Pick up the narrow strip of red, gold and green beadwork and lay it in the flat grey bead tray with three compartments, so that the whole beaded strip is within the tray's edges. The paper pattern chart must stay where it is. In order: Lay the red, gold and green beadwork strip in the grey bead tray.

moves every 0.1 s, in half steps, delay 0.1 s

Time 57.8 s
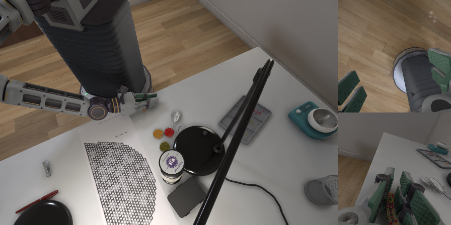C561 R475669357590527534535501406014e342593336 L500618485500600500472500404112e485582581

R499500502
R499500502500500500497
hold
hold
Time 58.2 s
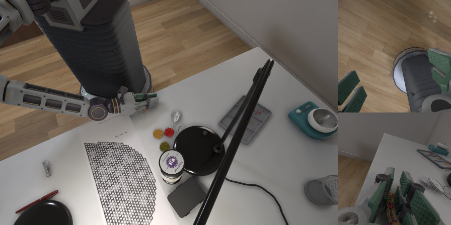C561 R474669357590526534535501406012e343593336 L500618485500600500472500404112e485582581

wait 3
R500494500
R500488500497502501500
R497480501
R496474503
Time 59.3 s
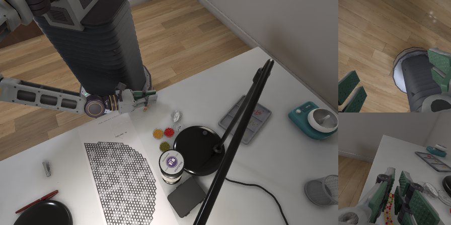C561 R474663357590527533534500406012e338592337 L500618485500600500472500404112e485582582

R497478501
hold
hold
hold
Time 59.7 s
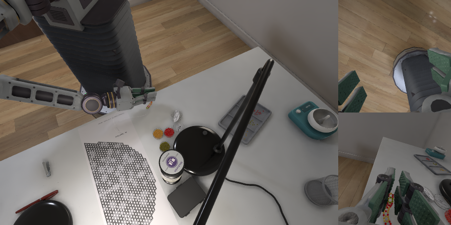C561 R473659357590527533535500406011e336591338 L500618485500600500472500404112e485582581

hold
R506492505502500496500
R515486510504502493500
R524482514503504490500
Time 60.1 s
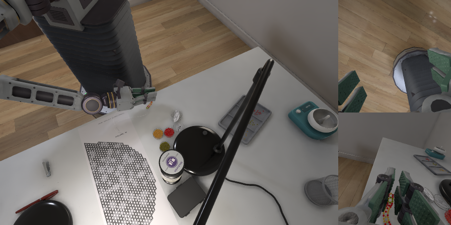C561 R474659357591526533534500406011e337591338 L500618485500600500472500404112e485582581

R530482517503506490500
R538482519504506488500
R543484521502508487500
R547488523501510489500
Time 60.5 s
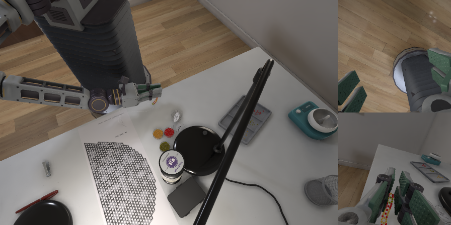C561 R481656360593518531531501405011e342593336 L500618485500600500472500404112e485582581

R547492523502508492500
R550494525501510494500
R555496528501512494500
R556496530500514496500
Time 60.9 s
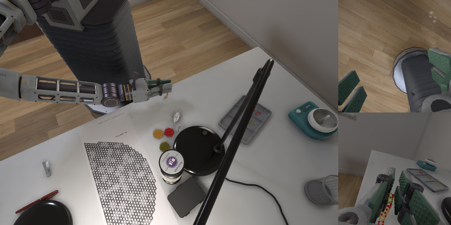C561 R492655365596511525525500403012e353594333 L500618485500600500472500404112e485582581

R556494530499514497500
R555494532501516498500
R557494533500518500500e573516501
R559494534499518502500e578518505
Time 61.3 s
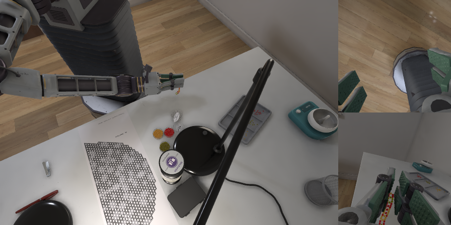C561 R504654371598509515515500401012e368596332 L500618485500600500472500404112e485582581

R561494535499520502500
R561492535499522502500
R562492533499522502500
R562490529500524504500
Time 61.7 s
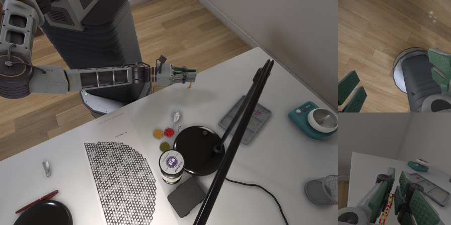C561 R518654379599510501501500400012e384599334 L500618485500600500472500404112e485582581

R564488521500526504500
R566484511500530504500e596502537
R563484494502534505500e587496537
R560480478502536505500e579498539
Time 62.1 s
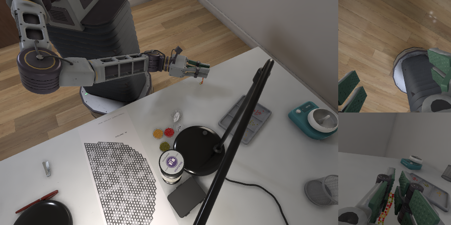C561 R532653383597513482482500402012e403601339 L500618485500600500472500404112e485582582

R551480461502536505500e562496533
R543478450503534504500
R532480440503530504500
R528478436503528504500
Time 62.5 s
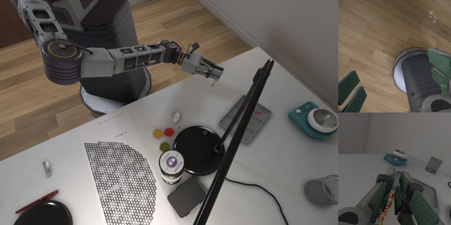C561 R544651375589518459458500409012e417600346 L500618485500600500472500404112e485582582

R522480433503526504500
R518482433504524502500
R514484431504522502500
R511488434503518504500
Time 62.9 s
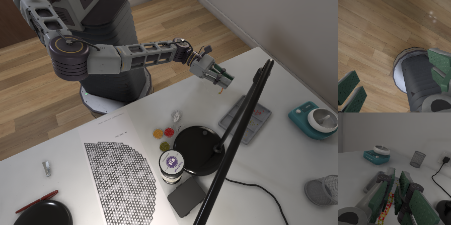C561 R550648361579522443441500419012e421599349 L500618485500600500472500404112e485582582

R506486434503514504500e508494506
R504488435503512504500e509492504
R502490438502512501500e503494504
R498496445502508501500
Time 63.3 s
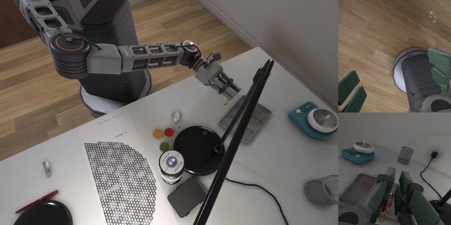C561 R552646346571525434432500427012e422597350 L500618485500600500472500404112e485581582

R498488450502506501500
R496496458501506503500
R496494467
R496494471502502501500
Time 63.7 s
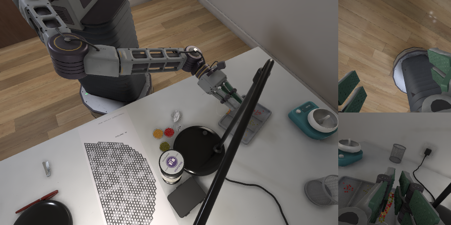C561 R552646335567527431428500430012e421597349 L500618485500600500472500404112e485581582

R496496476502502501500
R496494482
R496496489
hold
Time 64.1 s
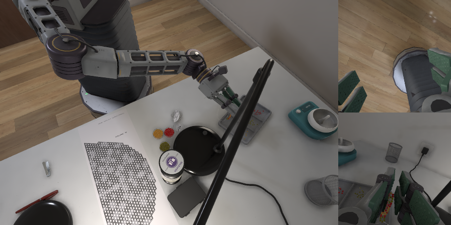C561 R552645329566528430427500432012e420597349 L500618485500600500472500404112e485581582

hold
hold
R498496504500506500500
R500498504500512500500
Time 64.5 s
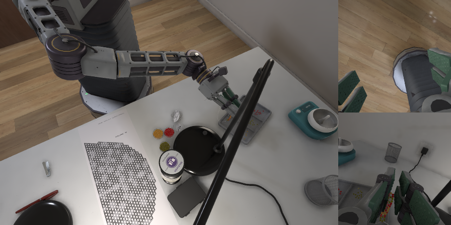C561 R552645329566528430427500432012e420597349 L500618485500600500472500404112e485581582

R504500506500516500500
R505502507498520499500
R505502507499522497500
R505506507501524498500
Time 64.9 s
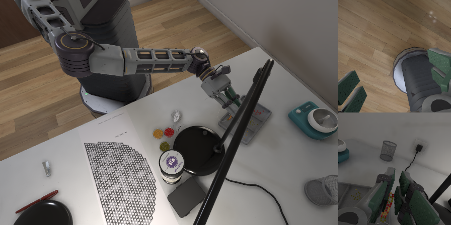C561 R553646329557528423420500440012e426599353 L500618485500600500472500404112e485581582

R507512504500526500500
R508518502500522500500
R508522493
R508526484500498500500
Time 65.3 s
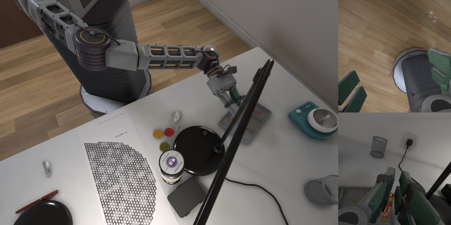C561 R555650330543528414411500455012e435603363 L500618485500600500472500404112e485581582

R507522481500492500500
R508516484500492500500
R505514485500492500500
R504510491500492500500
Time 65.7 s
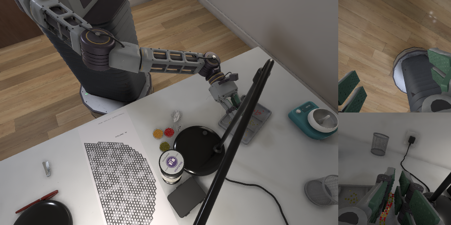C561 R557655326545528415412500453012e436605365 L500618485500600500472500404112e485581582

R500504496
R498498499
hold
hold
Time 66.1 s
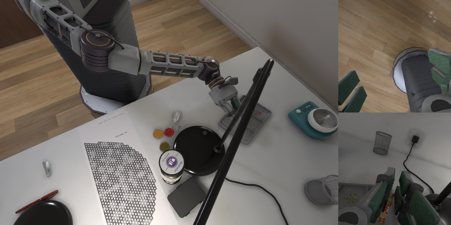C561 R558658325548528417414500450012e435606365 L500618485500600500472500404112e485581582

hold
R499502493
R503508486
R505514480498496499500
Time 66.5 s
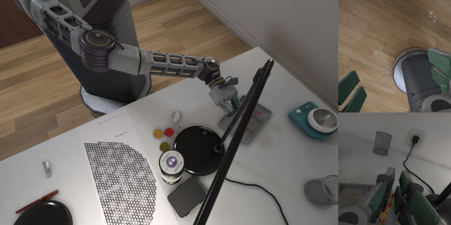C561 R558658324548528417414500450012e436606365 L500618485500600500472500404112e485581582

R509518482498488499500
R508520484500482500500
R506516487500478500500
R506510492500478500500
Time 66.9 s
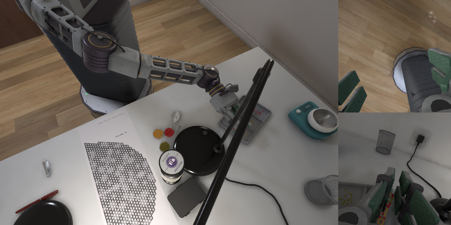C561 R560662320554527420417500444012e435608365 L500618485500600500472500404112e485581582

R504508493500480500500
R504506497500484500500
R501504498500488500500
hold
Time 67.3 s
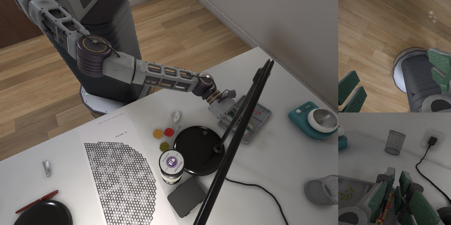C561 R562665318565527429426500433012e432609361 L500618485500600500472500404112e485581582

hold
hold
hold
hold
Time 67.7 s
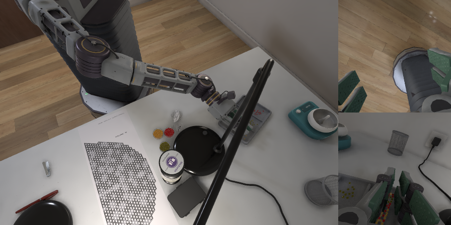C561 R562666318567527431428500430012e431609360 L500618485500600500472500404112e485581582

hold
R498494499
hold
hold
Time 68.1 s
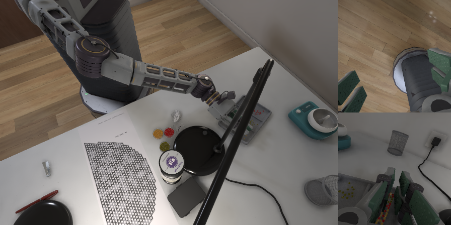C561 R562666318567527431428500431012e431609360 L500618485500600500472500404112e485581582

R497496501
hold
hold
hold
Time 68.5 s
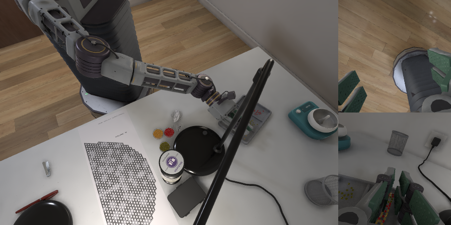C561 R562665318567527431428500430012e431609360 L500618485500600500472500404112e485581582

R500500500500492500500e497510496
R504506497500482500500
R504510496500478500500
R505504498500478500500
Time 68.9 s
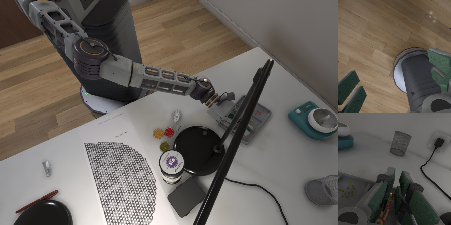C561 R563667317571527435433500426012e429610358 L500619485500600500471500404112e485583582

R503506499500480500500
R502504501500484500500
hold
R498498499500496500500
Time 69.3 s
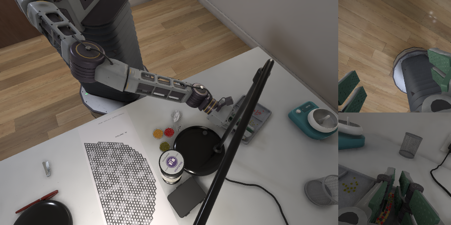C561 R564668317580527446444500417012e427610356 L500618485500600500472500404112e485582582

hold
R497496501
hold
hold
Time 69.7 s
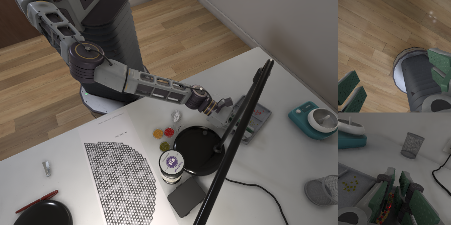C561 R564669317580527447445500416012e426610356 L500618485500600500472500404112e485582582

hold
R498496504
hold
hold
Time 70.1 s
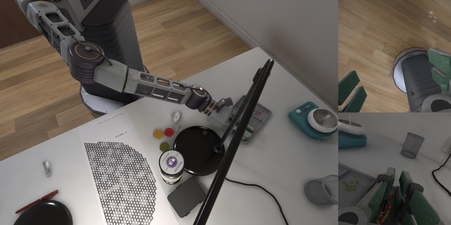C561 R564669317580527447445500416012e426610356 L500618485500600500472500404112e485582582

hold
R497500501
R500504500
R500502500
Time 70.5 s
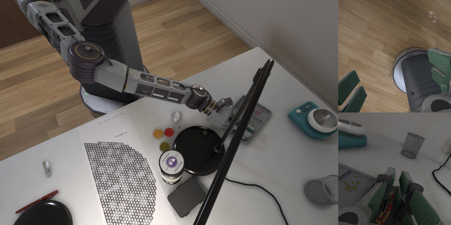C561 R564669317580527447445500416012e426610356 L500618485500600500472500404112e485582582

hold
hold
R497498501500500500505
hold
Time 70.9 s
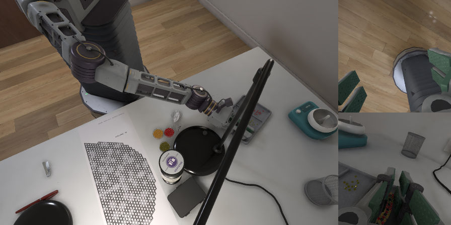C561 R564670317581527447445500416012e427611357 L500618485500600500472500404112e485582582

hold
hold
R496496500
R495486502
